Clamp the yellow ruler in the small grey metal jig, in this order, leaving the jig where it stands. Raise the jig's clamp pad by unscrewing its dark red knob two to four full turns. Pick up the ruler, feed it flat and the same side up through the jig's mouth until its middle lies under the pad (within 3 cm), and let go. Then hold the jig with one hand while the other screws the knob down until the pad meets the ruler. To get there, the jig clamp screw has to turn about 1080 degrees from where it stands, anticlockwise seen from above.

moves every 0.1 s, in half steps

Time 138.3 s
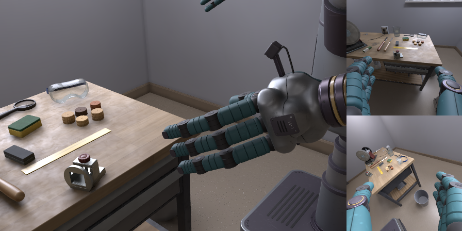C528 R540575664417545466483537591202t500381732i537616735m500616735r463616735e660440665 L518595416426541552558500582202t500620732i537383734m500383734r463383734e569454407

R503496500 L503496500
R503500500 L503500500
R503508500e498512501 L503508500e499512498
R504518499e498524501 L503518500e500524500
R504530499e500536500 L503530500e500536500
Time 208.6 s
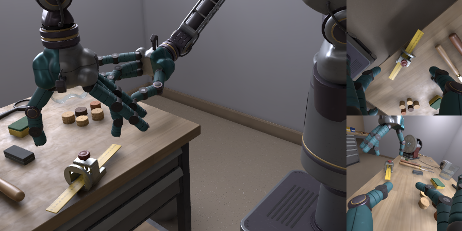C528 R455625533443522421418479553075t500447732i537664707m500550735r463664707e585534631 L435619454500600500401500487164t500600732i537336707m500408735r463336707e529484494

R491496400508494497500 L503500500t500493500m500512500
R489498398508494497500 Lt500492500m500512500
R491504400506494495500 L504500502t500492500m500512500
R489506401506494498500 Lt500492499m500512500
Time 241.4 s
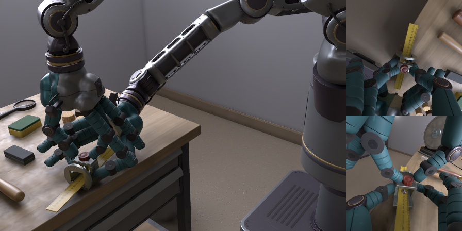C528 R436647453458534416409480537056t500458721i537625732m500542726r463625732e566565561 L435633455500600501400500507030t500531731i537357723m500473734r463355721e526488491

L501496502497436500500t500499500i500479483m500501500r500481486
L503496500498478501500t500497499i500485488m500506498r500490493
L503496500t500499500i500491492m500501500r500495496
L503496500500512500500t500497500i500495496m500505499r500501501
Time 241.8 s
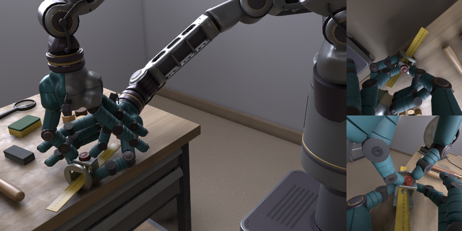C528 R436647453458534416409480538056t500458721i537625732m500542726r463625732e566565561 L435633455500600500401500487027t500529731i537342712m500474734r463339709e525489494

L503496500499550498500t500494498i500501501m500509497r500504503
L503496500500588500500t500493498i500509507m500513496r500511509
L502496499500608500500i500512509r500510508
L503496498501610502500t500495499i500511508m500509498r500510508
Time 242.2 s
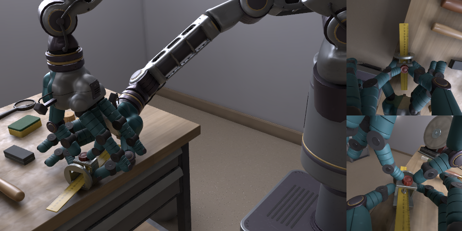C528 R436647453458534416409480538056t500458721i537625732m500542726r463625732e566565561 L435633455500600499413501549022t500527731i537349718m500477733r463348717e526488490

L503498500503610500500t500498500i500509506m500504499r500509506e503504453
L503498500502610499500i500507505r500504503
L503500500502590499500r500501500
L504500502503546500500t500498499i500504502r500502501
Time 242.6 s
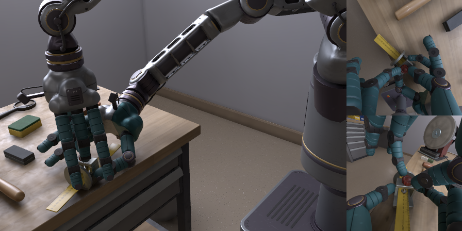C528 R436647453458534416409480538056t500458721i537625732m500542726r463625732e566565561 L435632455500600499467501594021t500527731i537357723m500477733r463354721e528487482

L506500501
Lt500498500i500503502r500506504
Li500504502m500502500r500506503
L503496500500500500500i500505502r500505503
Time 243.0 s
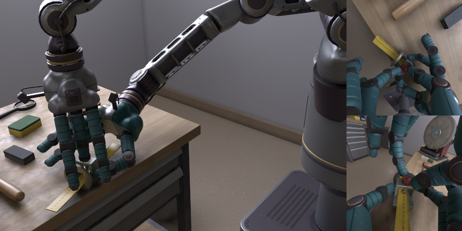C528 R436647453458534416409480538056t500458721i537625732m500542726r463625732e566565561 L435632455500600500468500595021t500527731i537361725m500477733r463359724e528487481

Lt500498499i500503501r500504502
hold
Lt500497499i500500501m500503499r500503501
L503496500500500500500
hold
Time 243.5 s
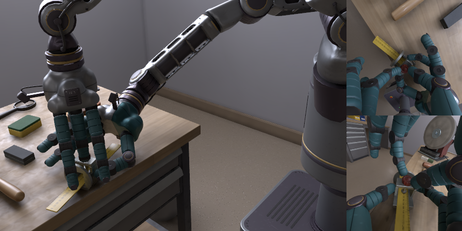C528 R436647453458534416409480538056t500458721i537625732m500542726r463625732e566565561 L435632455500600500469500595021t500527731i537363726m500477733r463364727e529487481

Li500501500
hold
Rt500507498i500499500m500489498r500499500 Lt500498500m500502500
Rt500502499i500499500m500496499r500499500 L504498499500496500500t500499500i500499500m500501500
R504494502500498500500t500499501i500501500m500500501r500501500 L506500501500494500500t500501500m500499500
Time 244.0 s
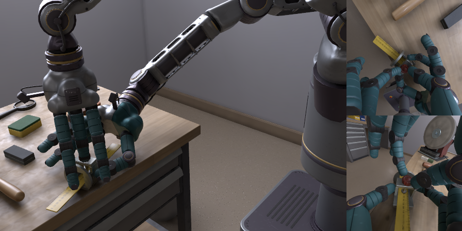C528 R436647453458534416409480538056t500458721i537624732m500543726r463624732e566565561 L435632455500600500468500595021t500527731i537364727m500477734r463365727e528487481

Rt500499503i500501500m500501503r500501500 Lt500502500
R504492502500500500500t500498505m500502505 L506498501500500500500t500500499m500501500
R507490510t500498507m500502507 L504486499t500501500m500499500
R512484523t500494508i500507497m500505506r500507497 L504470499t500504500m500496500
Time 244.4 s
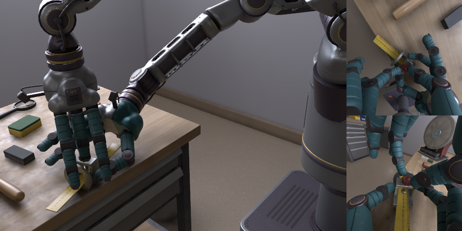C528 R436647454458534416409480537064t500454727i537625732m500547733r463625732e566564562 L435631455500600500467500594023t500527731i537364727m500476733r463365727e529486481

R523474545t500489505i500521489m500508503r500521489 L510446493500500503500t500511500i500489493m500488500r500488493
R531460562500500500500t500490503i500526485m500507501r500526485 L518428484498500507500t500516501i500481487m500484501r500482489
R535448571505504496500t500492501i500524485m500505500r500524485 L529424471493498518500t500514501i500481486m500485501r500481487
R535440571508506491500i500518486m500503500r500518486 L534434465490498527500i500484487r500484488
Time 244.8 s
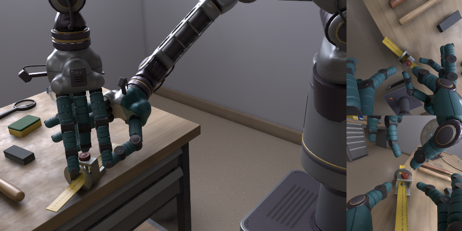C528 R441641464456535417410480540080t500445731i537651717m500554735r463651717e566550577 L437620452494600498467500594051t500541732i537348716m500462734r463349717e538477480

R533434568512510486500i500512490r500512490 L541444457488498531500i500489491r500489491
R530434565514512482500r500506494 L543448453488496531500r500492494
R530432560514512482500i500504496r500506494e534378485 L544450452488496531500i500496497
R528430559515512484500i500506494r500506494e540378470 L544450452487496530500t500501500
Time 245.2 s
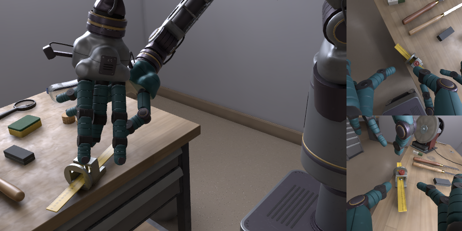C528 R448627480451547426414486549084t500443732i537657713m500555734r463657713e572525585 L446608441468594488465500594059t500545732i537336707m500458734r463336707e560462475

R526436555515512486500e541392462 L542454456490496527500
R523444548513510488500i500504497r500511491e538410457 L535460464492496523500
R516462535510506490500 L525472474492498516500
R510472520507504492500i500506494r500506494 L514480485494498509500
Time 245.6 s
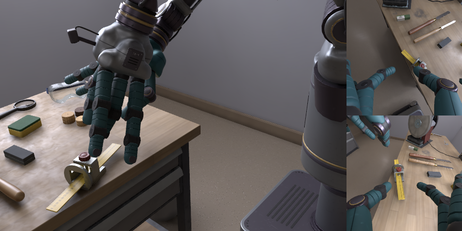C528 R452618488449555433416489554084t500443732i537659712m500555734r463663708e580506582 L451601434454587483464499593059t500545732i537336706m500458734r463336707e576456469

R504488509i500505495 Lr500500499
Rr500501499
Rr500504496 L504496502r500498498
Ri500501499r500504496 L504494502500500500500r500496496
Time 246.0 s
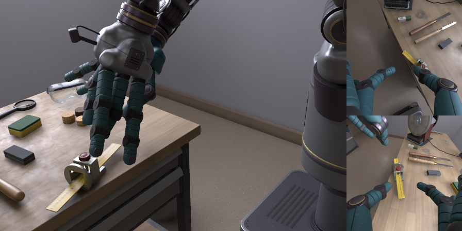C528 R452617489450557434417490554084t500443732i537664707m500555734r463660710e582503579 L451601433454587482463500593059t500545732i537336706m500458734r463341711e578455468

Rr500505495 Lr500496496
Lr500494494
Rr500506494 Lr500496496
Rr500506494 L504496502r500496496
Rr500506494 L505496504r500496496
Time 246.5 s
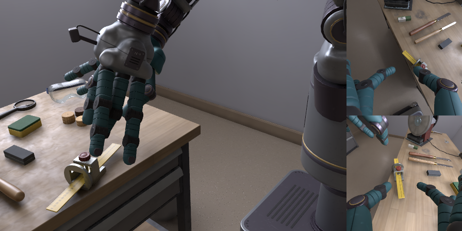C528 R452617489450557435417489554084t500443732i537664706m500555734r463659711e582503579 L451601433454587482463500593059t500545732i537336706m500458734r463343713e578455468

Rr500506494 Lr500496496
Lr500492493
hold
hold
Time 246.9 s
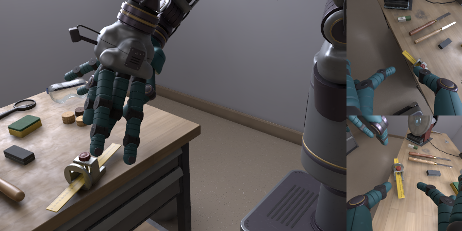C528 R452617489450557435417489554084t500443732i537664706m500555734r463658712e582503579 L451601433454587482463500593059t500545732i537336706m500458734r463340711e578455468

Rr500506494 Lr500495495
hold
Lr500496496
Rr500507494 Lr500494495
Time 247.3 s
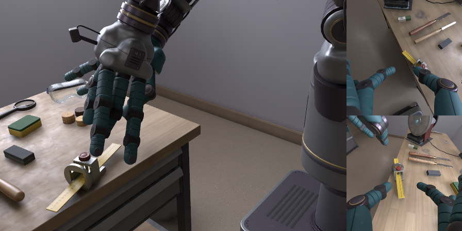C528 R452617489450557435417489554084t500443732i537664706m500555734r463658712e582503579 L451601433454587482463500593059t500545732i537336706m500458734r463340711e578455468

hold
Lr500496496
Lr500500499
Rr500500499 Lr500501501
